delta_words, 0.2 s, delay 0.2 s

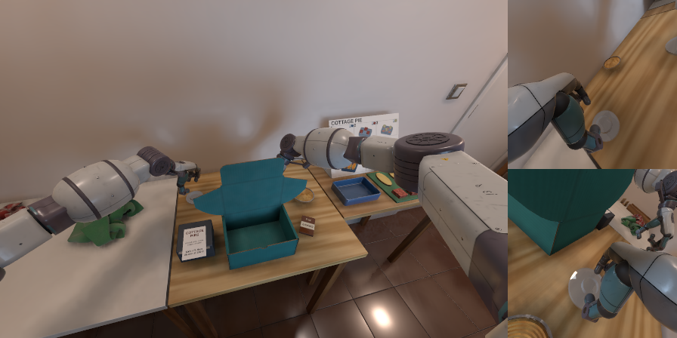R 74 653 615, 1 100 0, -88 1 -47, 33, tips 24 21 137, 23 95 139, 9 54 93. L -284 610 628, 2 100 0, -29 1 -96, 33, tips 23 -21 138, 24 -95 139, 8 -54 93. Base. Head -7 39. Camera 680, 0 63 78, 100 0 0

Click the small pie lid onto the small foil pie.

R down 2 tipaway 0 close 1t500500500i500500500m500500500 L up 1 tipaway 0 close 1t501500500i500500500m500500500 B500500500
